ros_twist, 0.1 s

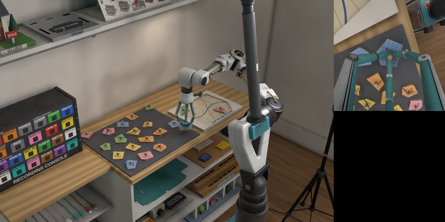R 460 18 69, 1 0 -100, -57 82 0, 8, tips 0 -10 199, 10 6 199, -8 5 199. Base. Camera -781 1449 1332, 59 -61 -53, -72 -69 0

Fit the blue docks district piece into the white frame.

twist: {linear: {x: 0.000, y: -0.283, z: -0.009}, angular: {x: 0.00, y: 0.02, z: -1.26}}
gripper: {position: 0.000}
thumb: {thumb_x: 0.000, thumb_y: 0.000, thumb_z: 0.000}
index: {index_x: 0.000, index_y: 0.000, index_z: 0.000}
middle: {middle_x: 0.000, middle_y: 0.000, middle_z: 0.000}
cmd_vel: {linear: {x: 0.000, y: 0.000}, angular: {z: 0.00}}
